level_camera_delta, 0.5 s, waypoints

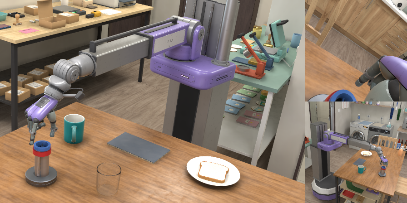R -277 709 1262, 2 100 1, -63 1 -77, 40, tips 15 4 122, 15 85 123, 7 33 76, -8 29 68, -17 31 59. Base. Camera 868, 5 39 92, 99 -12 0

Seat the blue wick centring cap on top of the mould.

R519447523500500500505t500499500i500506499m499502510r499502507l500501510
